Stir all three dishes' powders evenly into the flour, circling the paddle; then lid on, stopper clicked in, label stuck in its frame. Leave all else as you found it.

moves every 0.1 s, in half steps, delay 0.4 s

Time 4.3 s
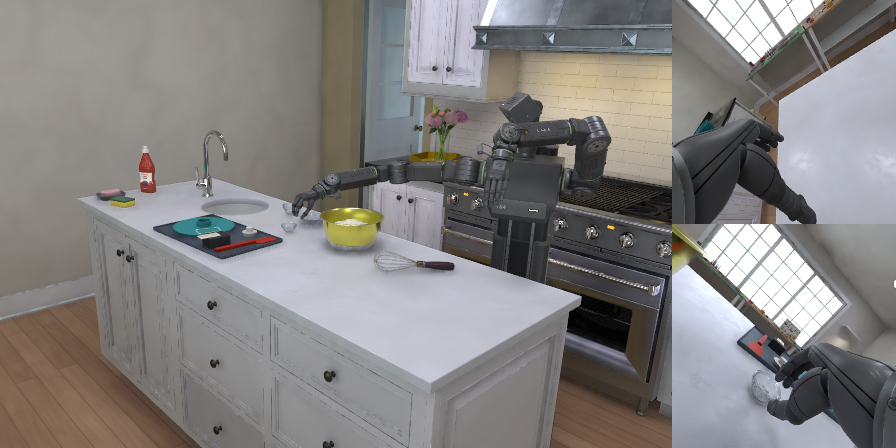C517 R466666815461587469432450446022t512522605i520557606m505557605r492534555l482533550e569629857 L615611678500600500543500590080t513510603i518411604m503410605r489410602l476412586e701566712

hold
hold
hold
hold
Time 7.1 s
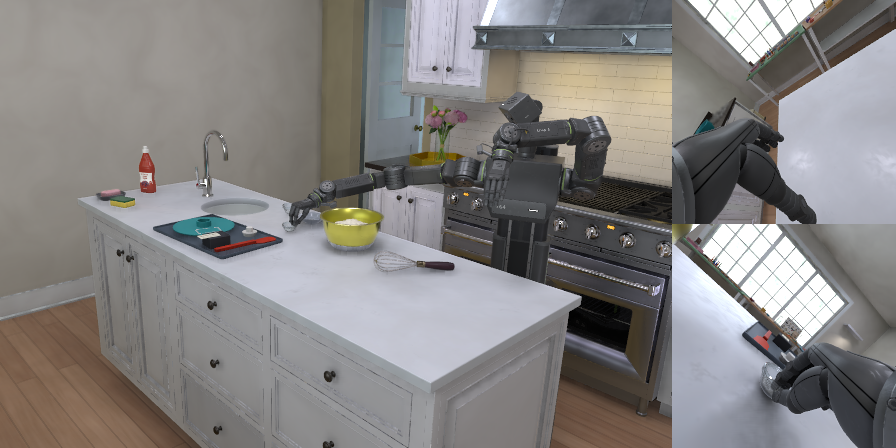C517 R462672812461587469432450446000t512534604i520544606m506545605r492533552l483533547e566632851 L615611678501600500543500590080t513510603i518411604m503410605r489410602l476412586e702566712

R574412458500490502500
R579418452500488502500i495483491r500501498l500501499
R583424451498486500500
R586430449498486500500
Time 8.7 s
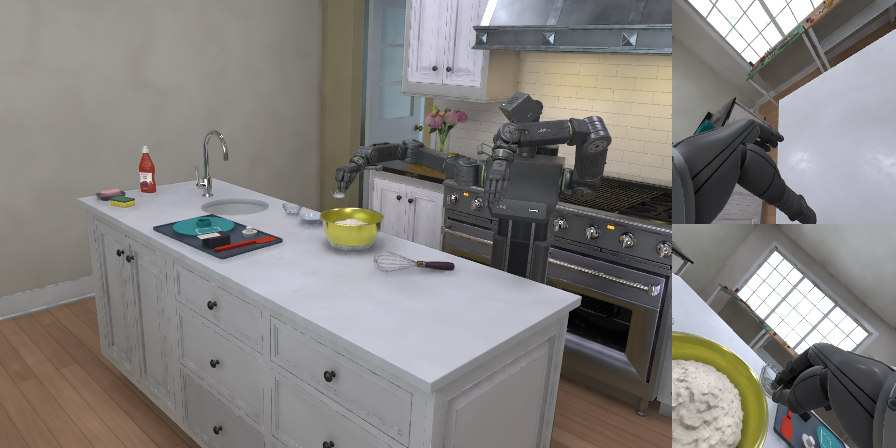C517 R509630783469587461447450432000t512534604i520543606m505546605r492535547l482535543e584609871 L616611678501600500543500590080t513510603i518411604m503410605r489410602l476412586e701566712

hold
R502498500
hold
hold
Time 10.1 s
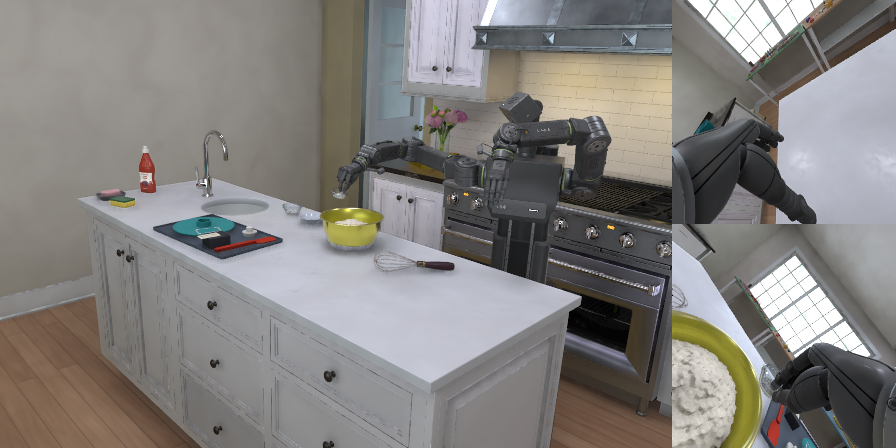C517 R509630782456585473460454421000t512534604i520543606m505546605r491536547l482535543e583606870 L615611678501600500543500590080t513510603i518411604m503410605r489410602l476412586e701566712

R512500487535488543500
R512502487532488545500
R514502488530488544500
R514502488530488546500
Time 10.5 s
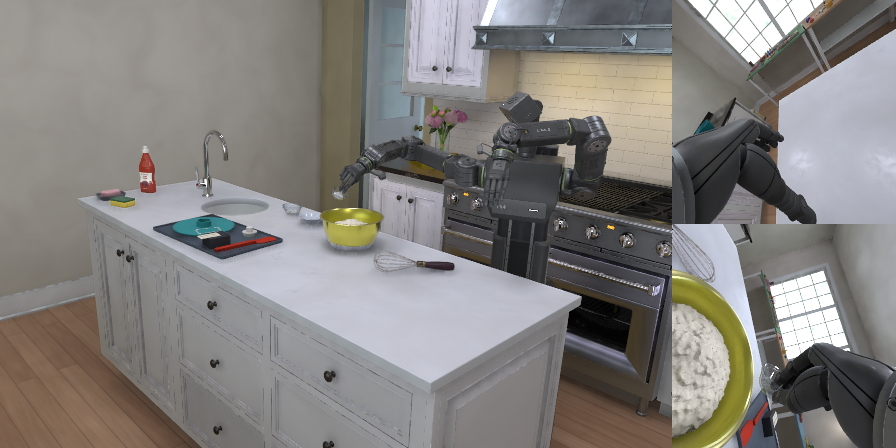C517 R509629780436575487477465409000t512534604i520543606m505546605r491536547l482535543e583605869 L615611678501600500543500590080t513510603i518411604m503410605r489410602l476412586e701566712

R516504488530488546500
R515506490530488546500
R515506490528488546500
R515506490528488546500
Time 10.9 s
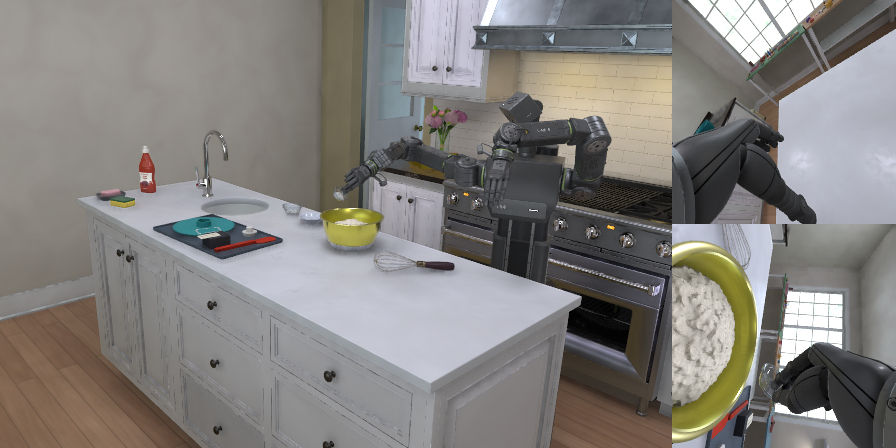C517 R510629778418557496491480402000t512534604i520543606m505546605r491536547l482535543e582606869 L615611678501600500543500590080t513510603i518411604m503410605r489410602l476412586e701566712

R518506488528488548500e496528501
R517506490528488548500
R517506490526488548500
R517506492526488548500
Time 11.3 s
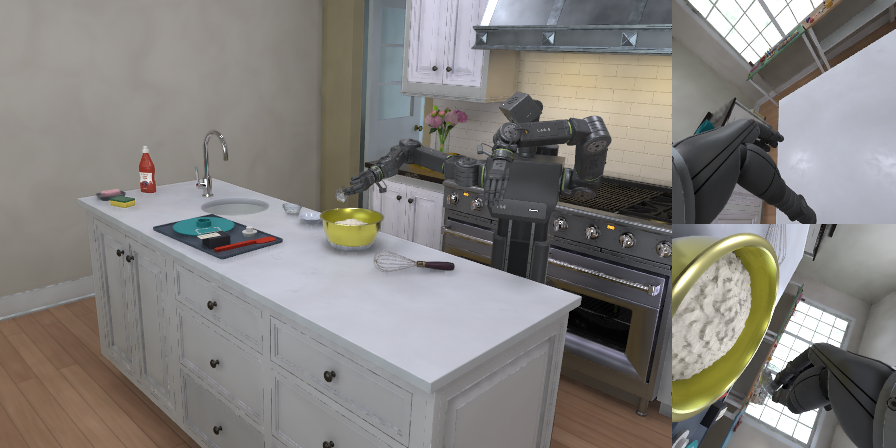C517 R511630776405532498502498400000t512534604i520543606m505546605r491536547l482535543e581608869 L615611678501600500543500590080t513510603i518411604m503410605r489410602l476412586e701566712

R517506492526488550500
R517506494524488550500
R517506494522488549500t507531482m498482488
R515506496520488545500
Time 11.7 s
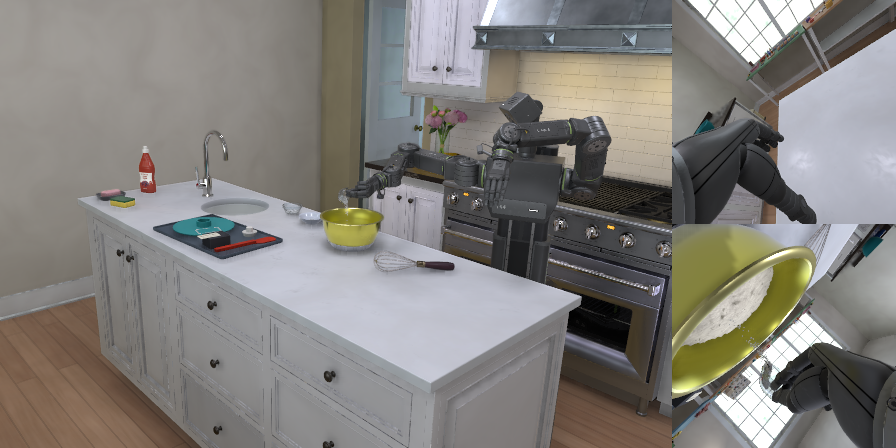C517 R514630774400503494507517402000t512534604i520543606m505546605r491536547l482535543e580613869 L615611678501600500543500590080t513510603i518411604m503410605r489410602l476412586e701566712

R513506496519490539500
R510504497513494526500
hold
R504498501
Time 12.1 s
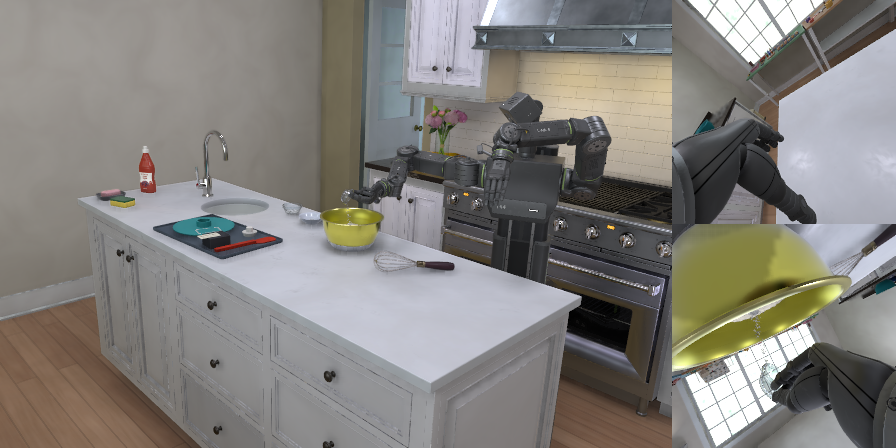C517 R516631772405475485506534406000t512534604i520543606m505545605r491536547l482535543e581616869 L615611678501600500543500590080t513510603i518411604m503410605r489410602l476412586e701566712

hold
hold
hold
hold
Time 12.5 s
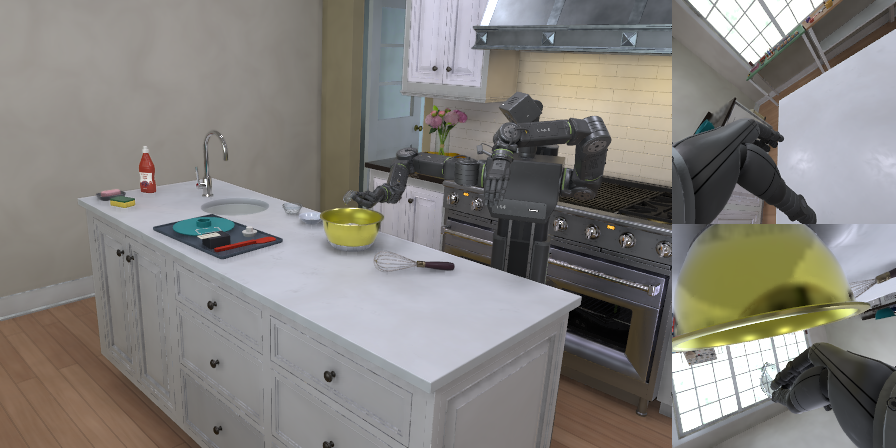C517 R518632771411459478503543410000t513534604i520543606m506545605r491536547l482535543e581618869 L615611678501600500543500590080t513510603i518411604m503410605r489410602l476412586e701566712

R502496502
hold
hold
hold
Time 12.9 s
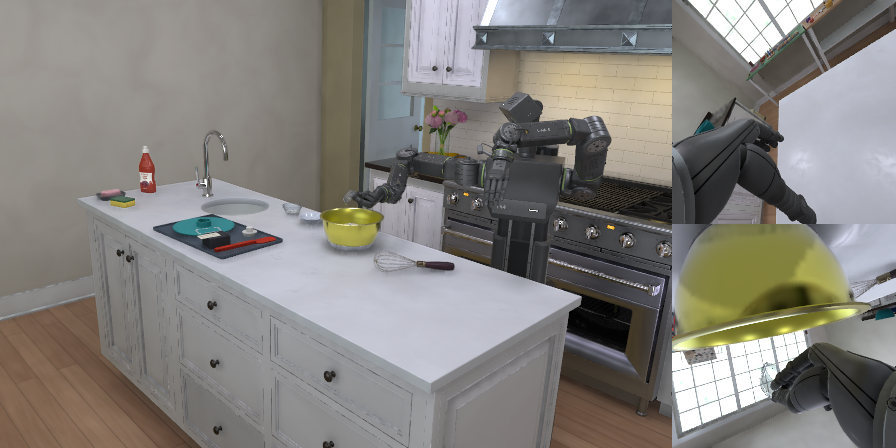C517 R518631771411459478503543410000t513534604i520543606m506545605r491536547l482535543e581618869 L615611678501600500543500590080t513510603i518411604m503410605r489410602l476412586e701566712

R499492504492504485500
R495484505484508470500
R491476509474512452500
R488470511469514443500
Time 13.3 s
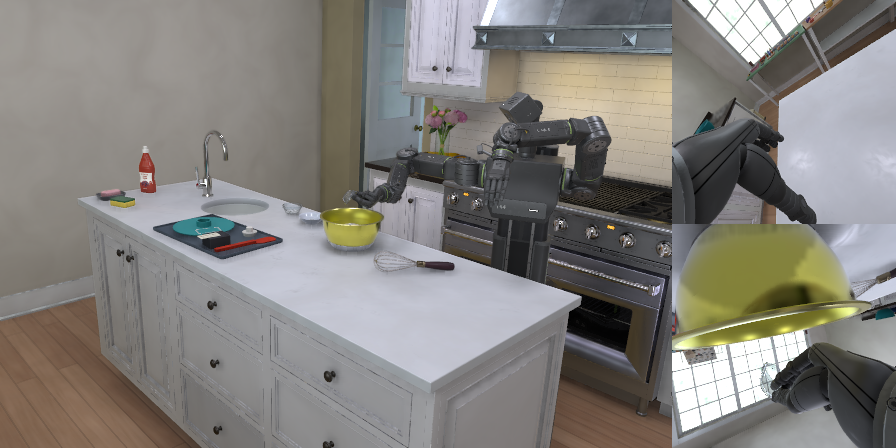C517 R518631771411459478503543410000t513534604i520543606m506545605r491536547l482535543e581618869 L615611678501600500543500590080t513510603i518411604m503410605r489410602l476412586e701566712

R486468512468514437500
R484466512466516435500e499468496
R480468515464516435500
R473474519462518434500
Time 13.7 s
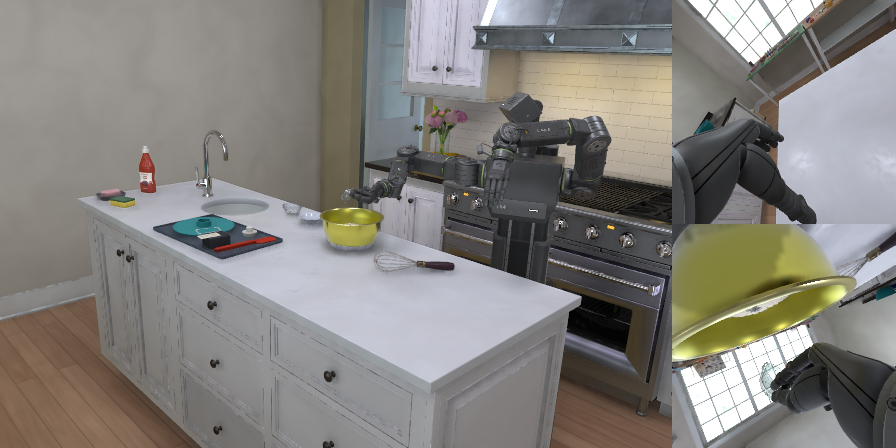C517 R516629773404476486506532405000t513534604i520543606m506545605r491536547l482535543e581616869 L615611678501600500543500590080t513510603i518411604m503410605r489410602l476412586e701566712

R455490532458518438500
R437506546453520441500
R421522562451524447500
R412532569448524449500
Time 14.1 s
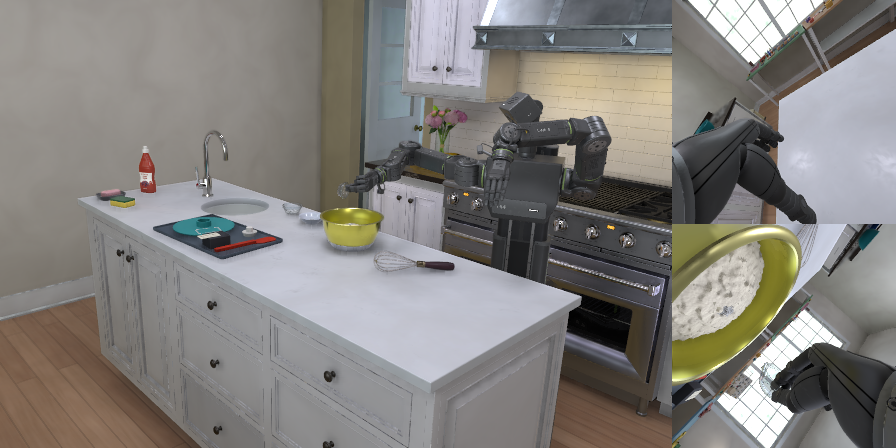C517 R512625775401515496505508400000t513534604i520543606m506545605r491536547l482535543e581610869 L616611678501600500543500590080t513510603i518411604m503410605r489410602l476412586e701566712

R408542572448526449500
R410548569450524451500e482486481
R428544557459522462500
R448536541471516474500
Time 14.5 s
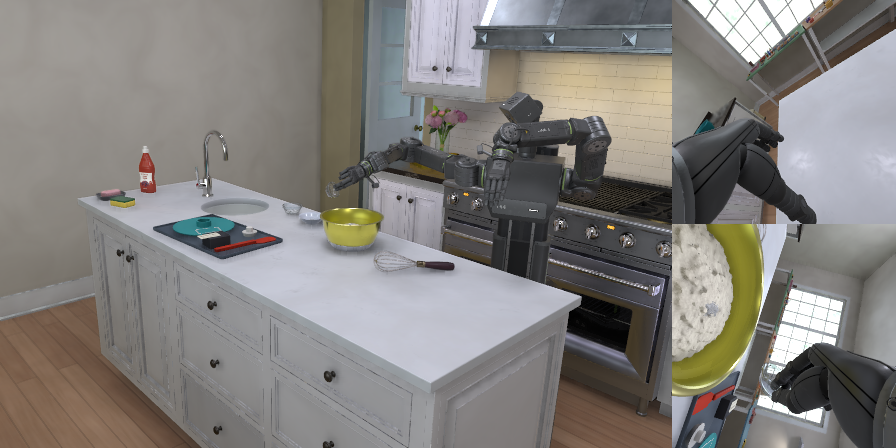C517 R500628784413549499490480402000t513534604i520543606m506545605r491536547l482535543e582607869 L615611678500600500543500590080t513510603i518411604m503410605r489410602l476412586e701566712

R462532531479512479500
R466528530482510481500
R466526530482510483500e474420440
R455538536475514478500e460434420
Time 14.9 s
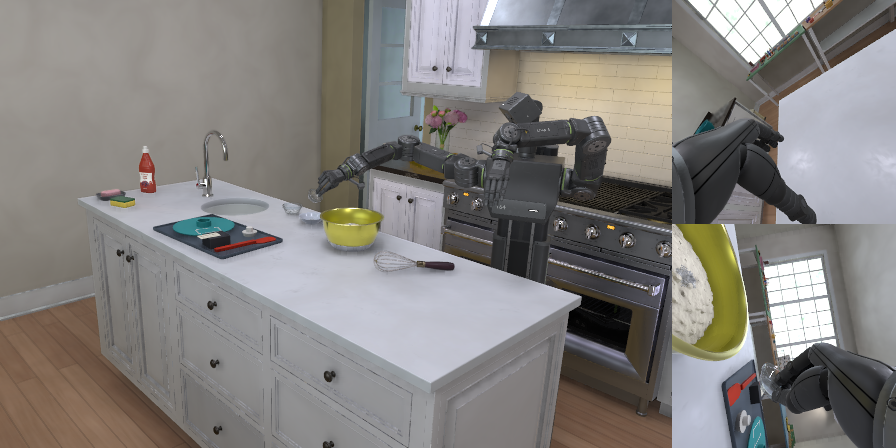C517 R485637795429570492468459414000t513534604i520543606m506545605r491536547l482535543e580604867 L615611678501600500543500590080t513510603i518411604m503410605r489410602l476412586e701566712

R435564548464518467500e438478407
R422586558457520458500e426530407
R419596562457520458500
R438596552466516465500
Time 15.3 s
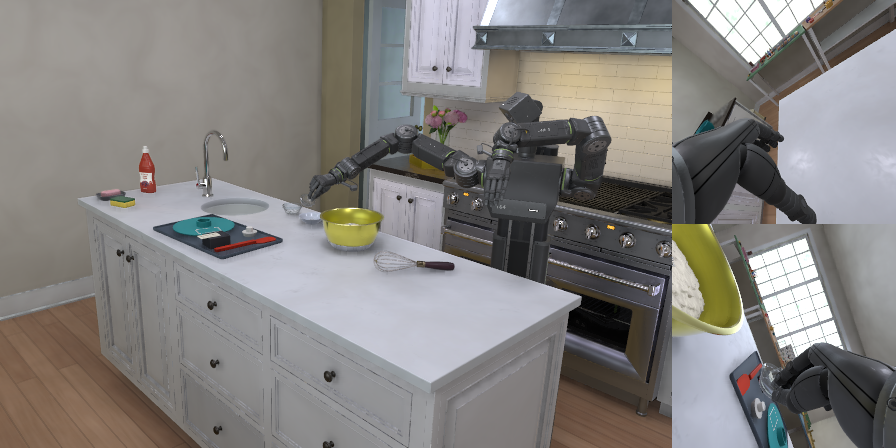C517 R480643799437576489459454421000t513534604i520543606m506545605r491536547l482535543e576594860 L616610678500600500543500590080t513510603i518411604m503410605r489410602l476412586e701566712

R465590536481512479500
R487576520491508491500
R499558508
R504538503
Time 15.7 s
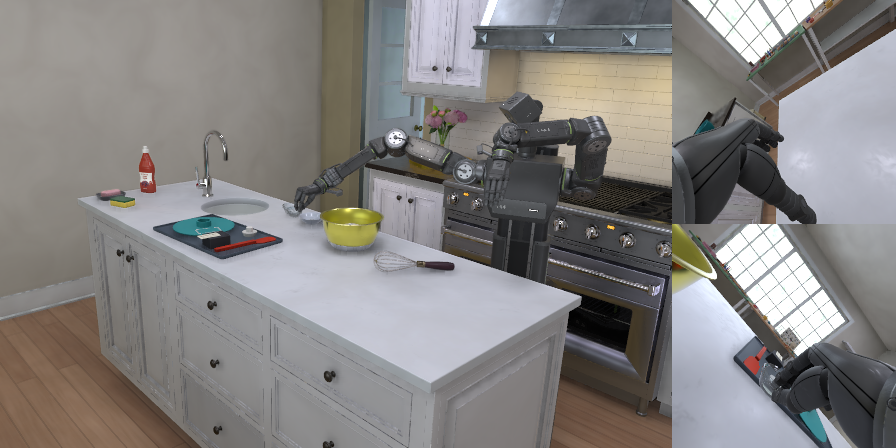C517 R467656807453585475440449439000t513534604i520543606m506545605r491536547l482535543e564595844 L615611678500600500543500590080t513510603i518411604m503410605r489410602l476412586e701566712

hold
R504506501
hold
hold
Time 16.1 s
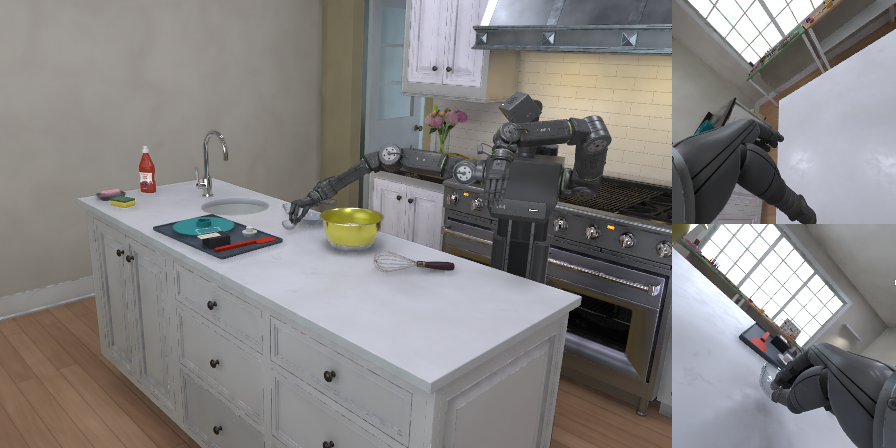C517 R462672812461586469432450447000t513534604i520543606m506545605r491536547l482535543e559610841 L616610678500600500543500590080t513510603i518411604m503410605r489410602l476412586e702566712

hold
hold
hold
hold
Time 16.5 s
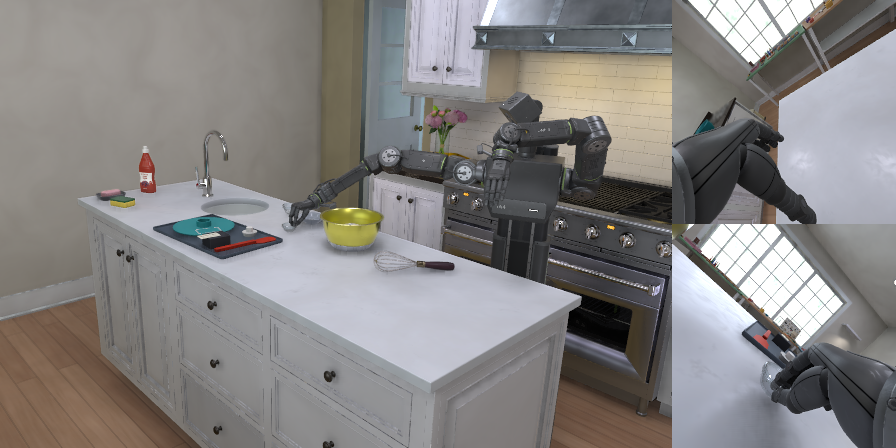C517 R462673812460586469432450447000t513534604i520543606m506545605r491536547l482535543e559612840 L616611678500600500543500590080t513510603i518411604m503410605r489410602l476412586e702566712

R506500501
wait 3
Rt503517493i497491496m498490494
R504498501t499500500i500499500m500499500
Rt500499500i500501500m501501500
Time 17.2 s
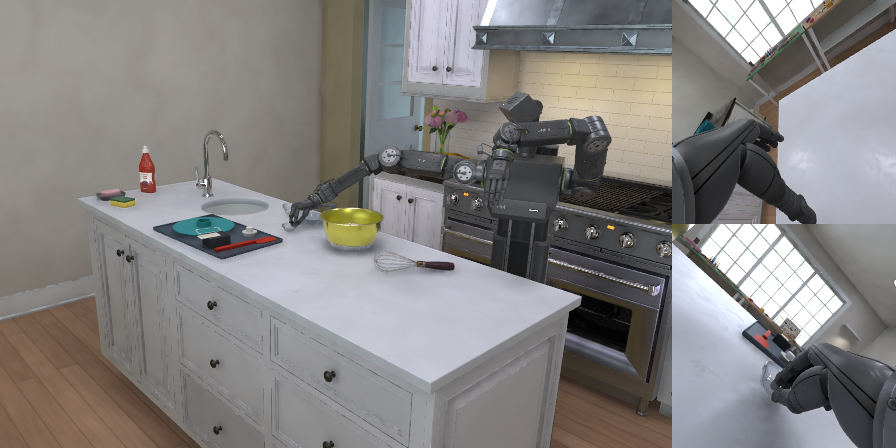C517 R462673812460586469432450447000t513534604i520543606m506545605r491536547l482535543e559612840 L616611678500600500543500590080t513510603i518411604m503410605r489410602l476412586e702566712

Rt500499500i500501500m501502500
Rt500499499i500504500m500502499
Rm500503500
Rt500493500i501510499m500509500r500500502l500500502
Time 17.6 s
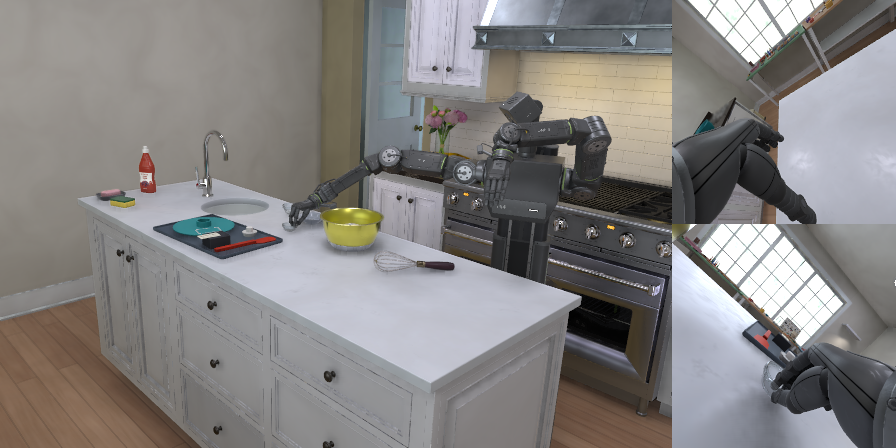C517 R462673812460586469432450447000t513532605i520544606m505545605r491536547l482535543e559612841 L616611678500600500543500590080t513510603i518411604m503410605r489410602l476412586e701566712

Rt500491500i500511499m500510500r500499503l500499503
Ri499508499m499507500r500499506l501498505
Rt500496500r500499505
Rr500500503l500500502
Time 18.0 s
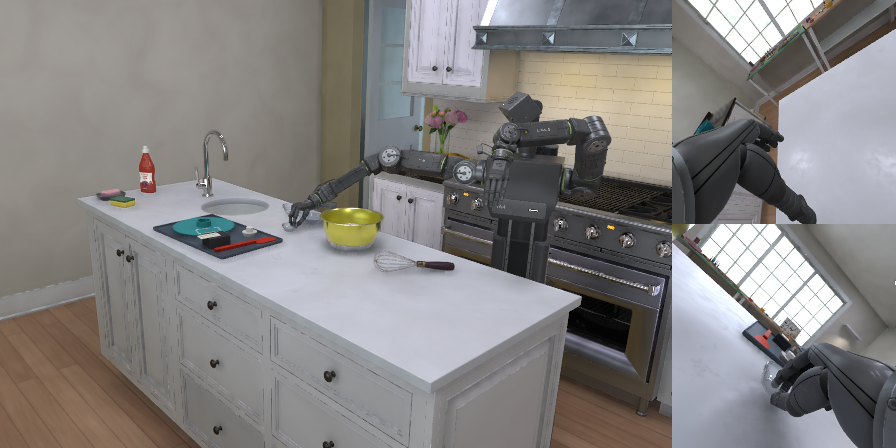C517 R462674812460586469432450447004t513531604i520547606m506548605r491536547l482535543e559612840 L615611678501600500543500590080t513510603i518411604m503410605r489410602l476412586e701566712

Rr500500502l500500501
Rl500500501
hold
R504496501r500500501l500500501
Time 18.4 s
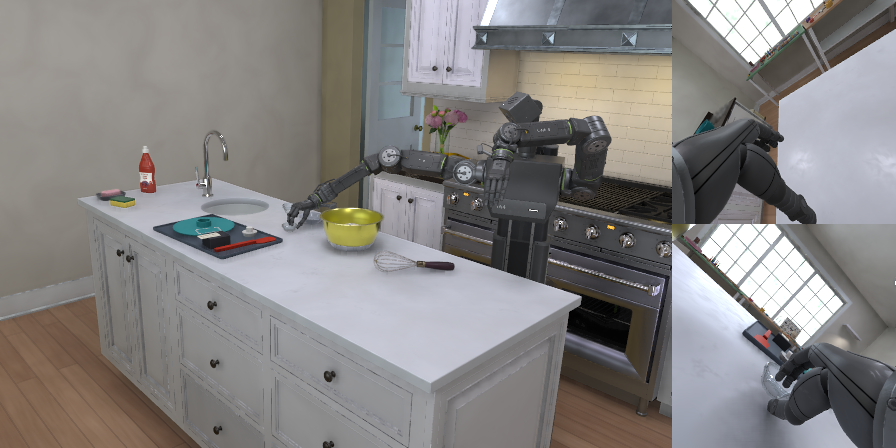C517 R462673812460586469432450447022t513522604i520557605m505557605r491534553l482533548e559612841 L615611678501600500543500590080t513510603i518411604m503410605r489410602l476412586e702566712

hold
R510484503
R519462511
R524436515
R526416518
R520424515
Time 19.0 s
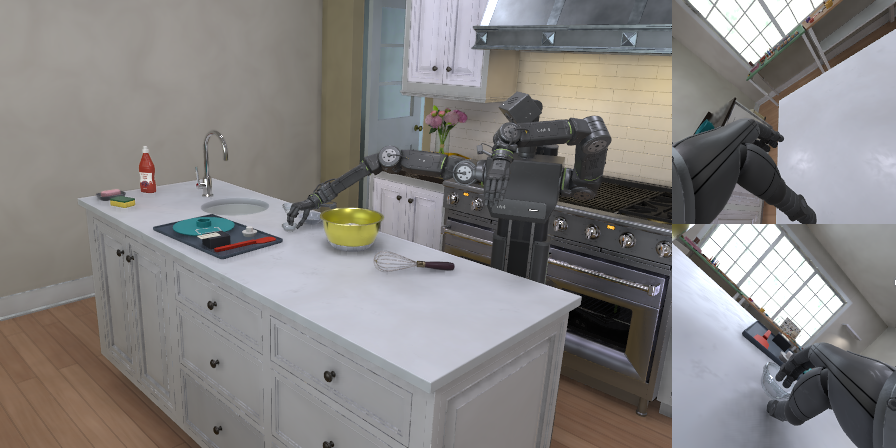C517 R462673812460586469432450447023t513521604i520557605m505557605r491534555l482533550e559612840 L615611678501600500543500590080t513510603i518411604m503410605r489410602l476412586e702566712

R513452508
hold
hold
hold
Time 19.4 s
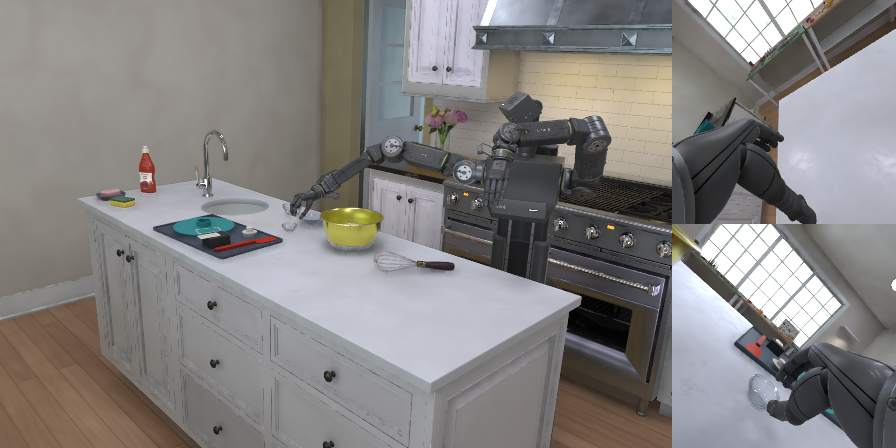C517 R466662814460586469432449447023t513521604i520557605m505557605r491534555l482533550e562602842 L616611678501600500543500590080t513510603i518411604m503410605r489410602l476412586e702566712

hold
R521492525500496502500
R538486549498494502500
R558482578496490503500
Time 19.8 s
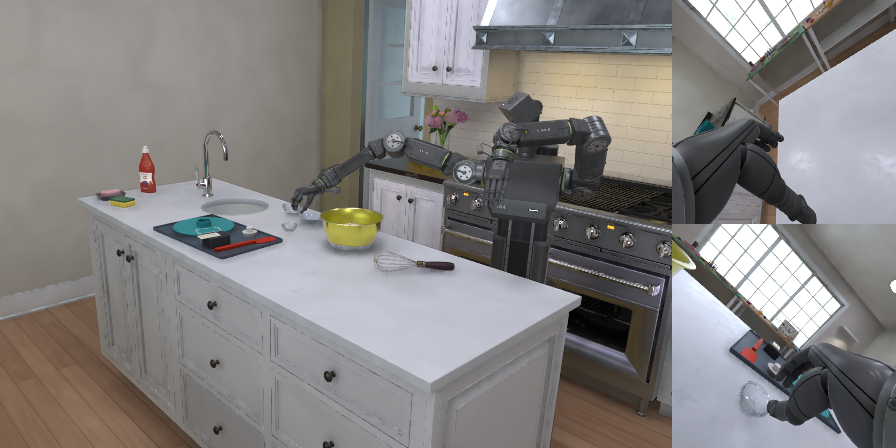C517 R466659815460586469432450447023t513521604i520557605m505557605r491534555l482533550e563597842 L615611678501600500543500590080t513510603i518411604m503410605r489410602l476412586e701566712

R570482596496490503500
R578484607496488503500
R580488612496488503500
R580496612495486505500e521498527
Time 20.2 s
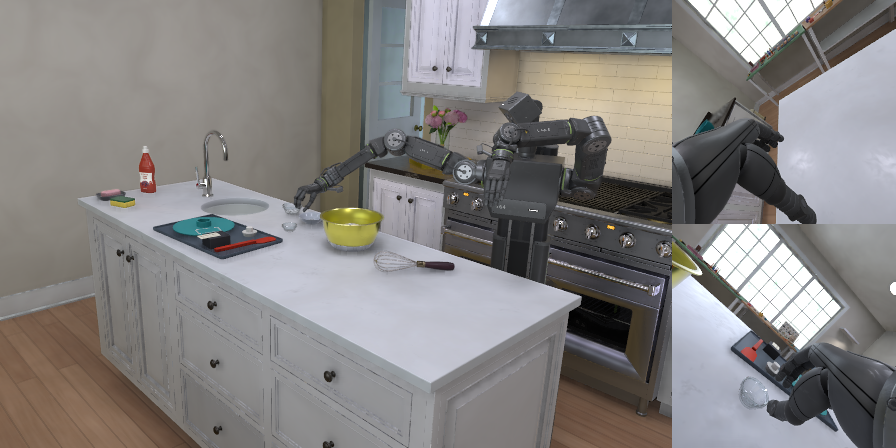C517 R469658819460586468433449446023t513521604i520557605m505557605r491534555l482533550e564595844 L615611678501600500543500590080t513510603i518411604m503410605r489410602l476412586e702566712

R578502609497486506500
R570504596497488504500
R556506576498490502500e520520533
R536504547
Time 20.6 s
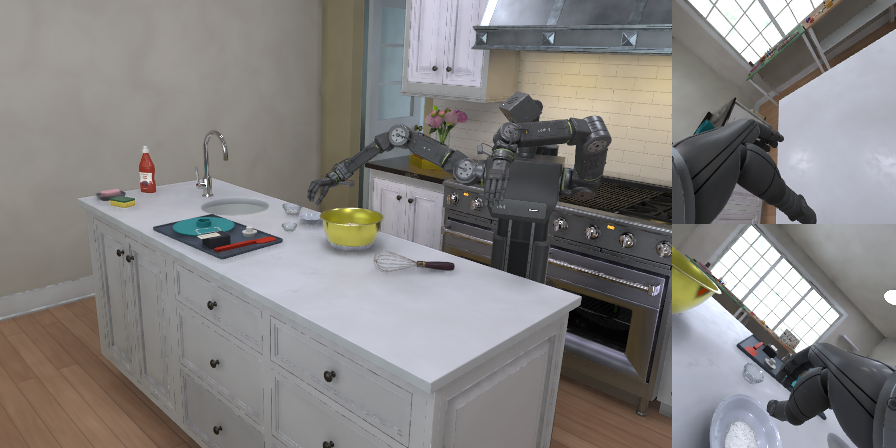C517 R482655836460584463438446443023t513521604i520557605m505557605r491534555l482533550e570590850 L616610678500600500543500590080t513510603i518411604m503410605r489410602l476412586e702566712

hold
R507500505
hold
hold
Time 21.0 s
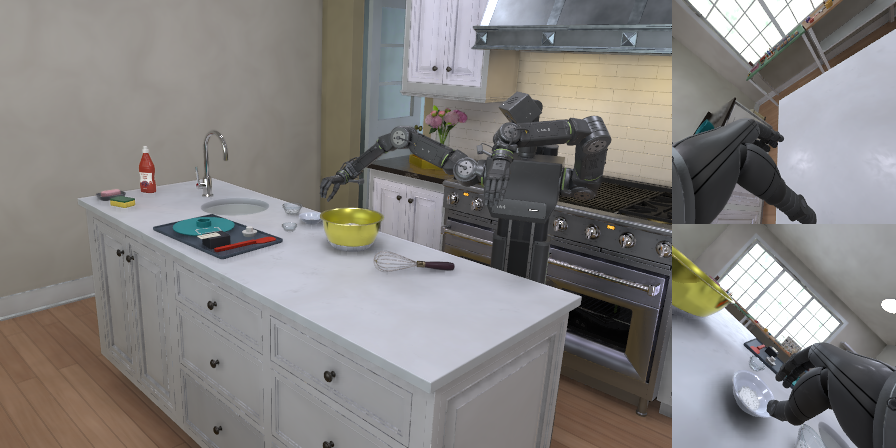C517 R495656855461582458444442440023t513521604i520557605m505557605r491534555l482533550e573592856 L615611678501600500543500590080t513510603i518411604m503410605r489410602l476412586e701566712

R495520491e499520508
R487542480e491536507
R476562469
R473568464
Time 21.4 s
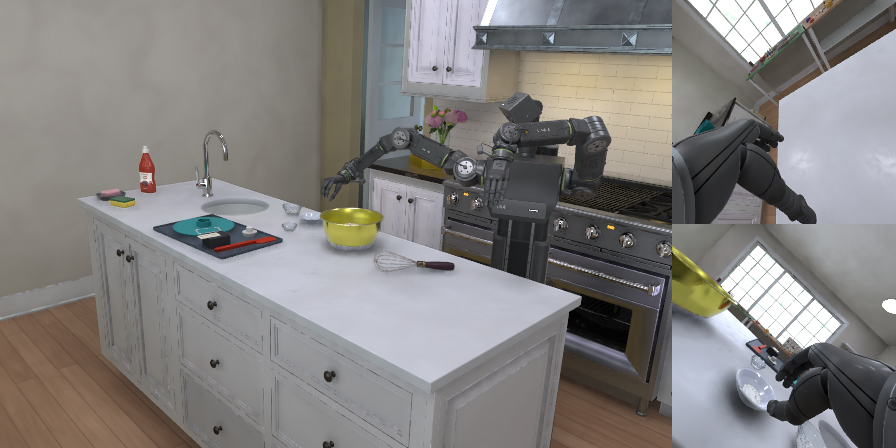C517 R496656856461582458445443440023t513521604i520557605m505557605r491534555l482533550e574593857 L615611678501600500543500590080t513510603i518411604m503410605r489410602l476412586e701566712

R474564466
R481548473
R490528485
hold
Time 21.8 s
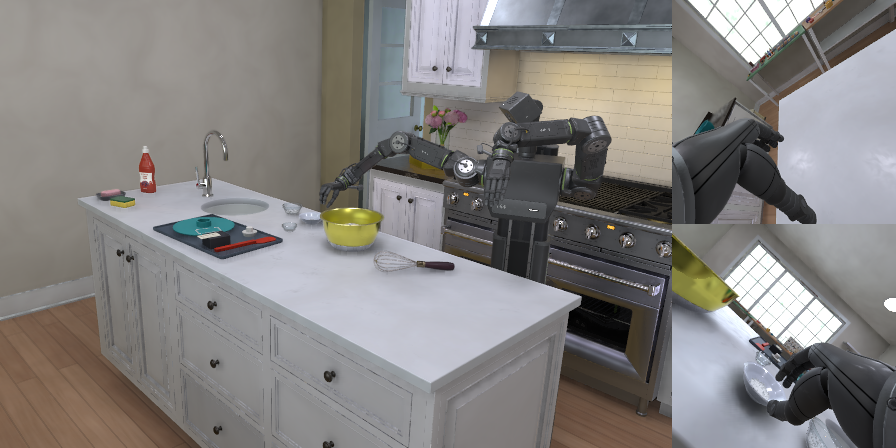C517 R493664852461582458445443440023t513521604i520557605m505557605r491534555l482533550e573598858 L616610678500600500543500590080t513510603i518411604m503410605r489410602l476412586e701566712

hold
hold
hold
Rt500503500i500499500m500498500
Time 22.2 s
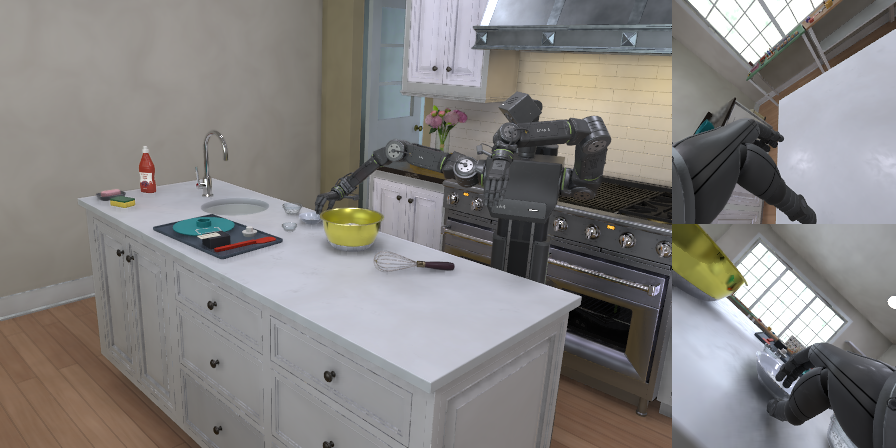C517 R489673848461582458445443440023t513521604i520557605m505557605r491534555l482533550e569606856 L615611678501600500543500590080t513510603i518411604m503410605r489410602l476412586e701566712

Rt500505500i500497500m500496500
hold
Rt500504500i500497500m500496500
Rt500504500i500497500m500496500
Rt500504500i500497500m500496500
Rt500504500i500496500m500501500
